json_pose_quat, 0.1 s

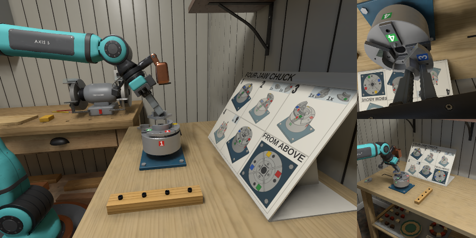R 595 5 1002, 53 -6 -85, -5 99 -10, 12. Camera 646 -569 1134, 2 96 -28, 100 -3 -4
{"arm": {"position": [0.595, 0.005, 1.002], "rotation": [0.275, -0.038, 0.960, -0.040], "gripper": 0.012}}

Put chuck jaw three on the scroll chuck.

{"arm": {"position": [0.595, 0.006, 0.988], "gripper": 0.000}}
